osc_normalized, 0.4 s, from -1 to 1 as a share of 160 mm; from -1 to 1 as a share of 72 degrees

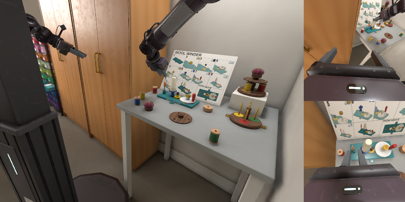R 474 -270 151, 63 -23 -74, -34 -94 0, 22. L 372 194 226, 49 -72 -49, -80 -59 8, 110. Base. Camera -342 -481 347, 87 29 -40, 33 -94 5

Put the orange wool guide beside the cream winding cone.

[-0.483, 0.043, 0.076, 0.010, 0.012, 0.006, 0.60, 0.000, 0.000, 0.000, 0.000, 0.000, 0.000, -1.00, 0.000, 0.000, 0.000]
